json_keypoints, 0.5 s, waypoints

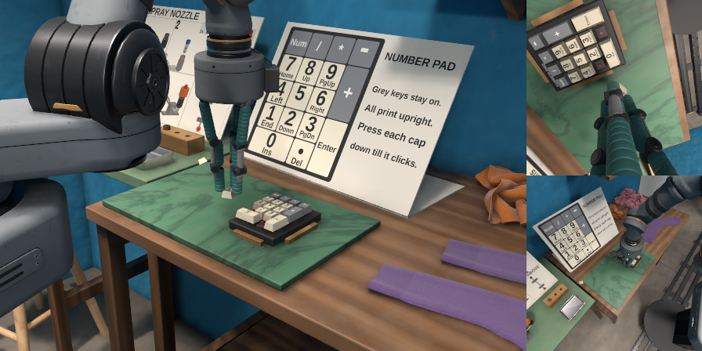R 479 -73 854, 0 1 -100, -99 -10 0, 18. Camera -237 -482 1197, 83 41 -37, 44 -90 1
{"arm": {"points": [478.6, -74.1, 973.6, 497.7, -71.3, 853.7, 460.2, -75.2, 853.5]}}

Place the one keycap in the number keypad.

{"arm": {"points": [478.9, -116.1, 968.2, 496.4, -120.3, 848.3, 463.5, -112.3, 848.0]}}
